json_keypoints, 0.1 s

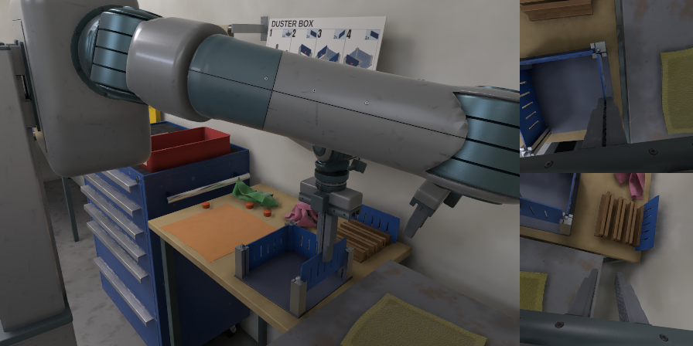R 631 -349 1010, 22 40 -89, 94 15 29, 31. L 441 -262 958, 0 0 -100, 17 -99 0, 2. Base. Camera -95 -774 1428, 54 77 -36, 82 -57 1
{"right": {"points": [604.7, -396.7, 1117.5, 606.8, -352.9, 1003.0, 654.6, -345.5, 1017.9]}, "left": {"points": [441.0, -262.9, 1077.8, 442.9, -273.5, 957.7, 439.2, -251.5, 957.8]}, "base": [0.0, 0.0, 0.000]}

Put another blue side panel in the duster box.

{"right": {"points": [604.6, -396.8, 1117.6, 606.7, -353.0, 1003.0, 654.5, -345.5, 1018.0]}, "left": {"points": [440.9, -262.9, 1059.6, 442.4, -272.6, 939.6, 439.1, -252.6, 939.7]}, "base": [-0.1, -0.1, 0.000]}
